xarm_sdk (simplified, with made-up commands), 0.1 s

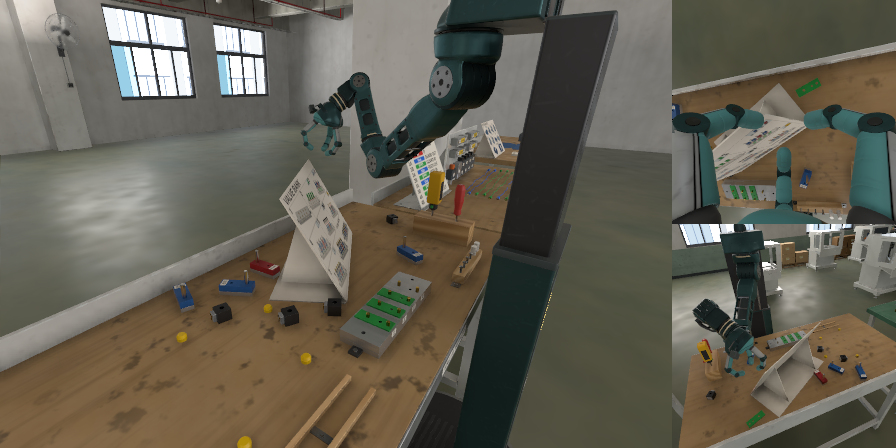R 553 -97 285, 22 15 -97, -59 -77 -25, 50, tips 0 -34 138, 29 17 138, -29 17 138. Base. Camera -185 772 493, 56 -73 -38, -79 -61 1
arm.set_servo_cartesian([552.7, -97.1, 284.8, -165.6, -4.6, -38.7])
arm.set_gripper_position(287)
arm.move_thumb(0.0, -33.6, 138.0)
arm.move_index(28.7, 16.6, 137.9)
arm.move_middle(-28.7, 16.6, 138.0)
base.move(0.0, 0.0, 0.0)

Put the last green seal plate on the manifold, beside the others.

arm.set_servo_cartesian([572.7, -134.5, 242.3, -174.0, -3.6, -38.6])
arm.move_index(28.8, 16.6, 138.6)
arm.move_middle(-28.8, 16.6, 138.6)
